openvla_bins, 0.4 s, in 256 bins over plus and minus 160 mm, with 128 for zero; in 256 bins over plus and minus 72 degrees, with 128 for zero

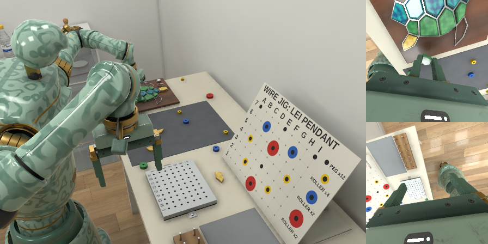R -110 104 744, 6 82 57, -94 24 -25, 110. L -201 -103 1498, 14 84 53, 98 -3 -22, 25. Base. Camera 812, -5 -83 -56

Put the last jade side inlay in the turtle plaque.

128 128 128 128 128 128 255 96 90 192 129 158 141 38 128 128 128
